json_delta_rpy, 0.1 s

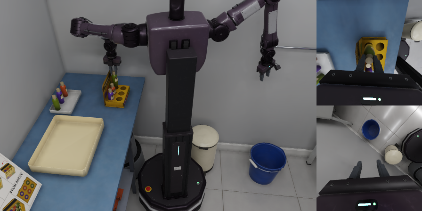R 137 -599 1042, 14 -21 -97, -45 86 -25, 44. L 414 354 976, 0 0 -100, -34 -94 0, 22. Base. Camera -1246 249 2109, 74 -9 -66, -13 -99 -1

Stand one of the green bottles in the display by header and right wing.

{"right": {"position": {"x": -0.4, "y": 0.3, "z": 0.2}}, "left": {"position": {"x": -0.4, "y": 0.9, "z": 0.1}, "grip": 0.09}}
